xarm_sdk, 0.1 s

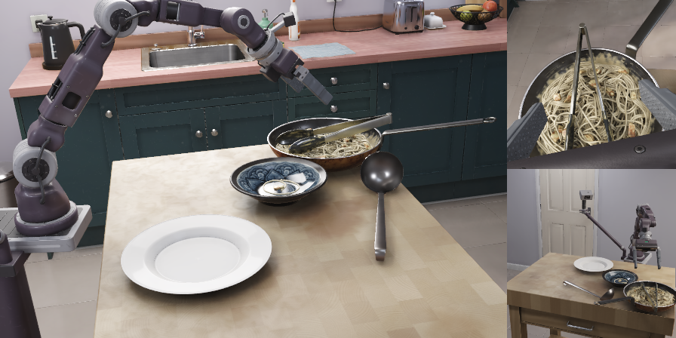R 687 242 180, 61 32 -72, 48 -88 1, 110. Camera 603 -1133 594, -4 91 -40, 100 2 -5
arm.set_servo_cartesian([686.7, 241.9, 180.0, 179.3, -43.8, 29.0])
arm.set_gripper_position(850)

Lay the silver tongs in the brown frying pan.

finish()
